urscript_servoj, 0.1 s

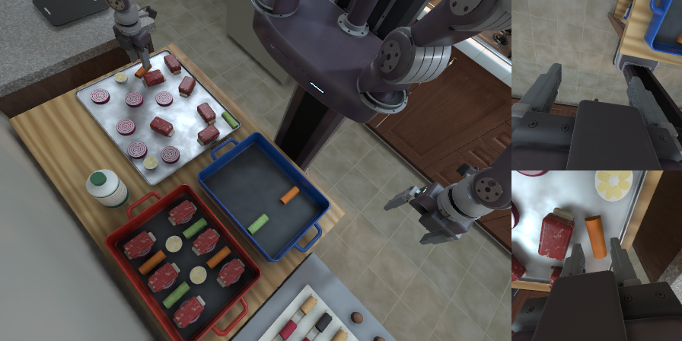R joints 43 55 21 86 0 18 -64, 361 -466 55, 0 0 -100, 36 -93 0, 38. L joints 59 15 20 122 0 23 -58, 216 445 232, 0 0 -100, 1 -100 0, 94. Torso joints 865. Base. Camera 638 256 774, -38 -21 -90, -72 67 15
servoj([0.7469, 0.9543, 0.3752, 1.4936, 0.0023, 0.3225, -1.1215]) # right
rq_move(152) # right
servoj([1.0240, 0.2689, 0.3483, 2.1235, -0.0043, 0.4021, -1.0085]) # left
rq_move(0) # left
set_torso([0.865])
set_base([0.000, 0.000, 0.0000])

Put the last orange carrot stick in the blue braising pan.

servoj([0.7475, 1.0174, 0.3805, 1.4473, 0.0012, 0.3002, -1.1300]) # right
servoj([1.0238, 0.2676, 0.3484, 2.1247, -0.0050, 0.4025, -1.0075]) # left
set_base([0.000, 0.000, -0.0002])
